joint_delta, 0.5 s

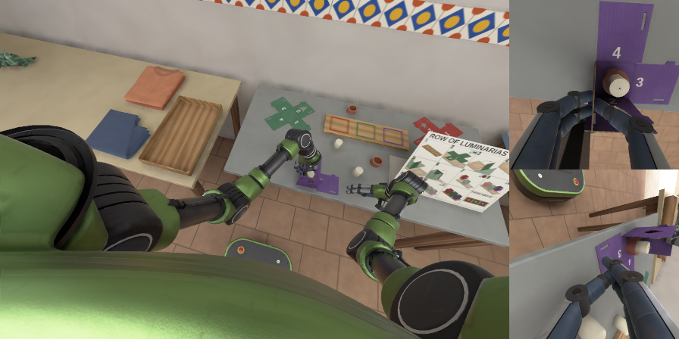R joints 30 17 68 5 -88 -114, 517 -356 46, 8 71 -70, 8 70 71, 0, tips 0 24 138, 12 20 156, -12 23 155. L joints -28 22 74 35 -76 116, 539 -98 101, 0 0 -100, 0 -100 0, 0, tips 0 5 142, 12 -8 145, -12 -7 145. Torso joints 723. Base. Camera 94 15 908, 43 12 -90, 27 -96 0

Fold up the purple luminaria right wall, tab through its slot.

R494525403497576502500t500509494i500497498m500496501 L511521458530462415500t500481489i500519490m500517492 B500500500
